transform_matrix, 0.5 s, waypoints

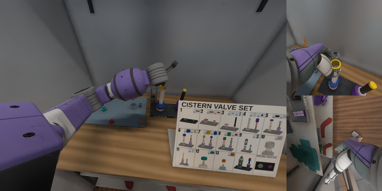R 140 -107 677, 11 99 -13, 17 -14 -97, 96, tips 15 -12 123, 21 106 124, 4 106 125, -13 107 122. L 611 238 1043, 59 -24 -77, -38 -93 0, 32, tips 15 -22 124, 24 -70 125, 6 -70 125, -10 -43 58. Base. Head 35 37. Camera 154 50 1337, 65 45 -61, 57 -82 0
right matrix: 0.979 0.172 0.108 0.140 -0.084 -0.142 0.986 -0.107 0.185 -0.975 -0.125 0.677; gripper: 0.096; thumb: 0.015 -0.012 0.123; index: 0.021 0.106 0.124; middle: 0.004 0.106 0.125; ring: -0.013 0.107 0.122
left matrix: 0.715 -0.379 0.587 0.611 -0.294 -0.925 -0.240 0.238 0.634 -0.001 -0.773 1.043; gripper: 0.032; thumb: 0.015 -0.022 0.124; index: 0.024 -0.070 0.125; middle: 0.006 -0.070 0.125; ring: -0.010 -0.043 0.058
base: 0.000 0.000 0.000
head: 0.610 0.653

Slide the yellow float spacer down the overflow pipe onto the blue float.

left matrix: 0.693 -0.378 0.613 0.616 -0.287 -0.926 -0.246 0.235 0.661 -0.005 -0.751 1.041; gripper: 0.017; thumb: 0.016 -0.028 0.123; index: 0.023 -0.066 0.124; middle: 0.006 -0.067 0.125
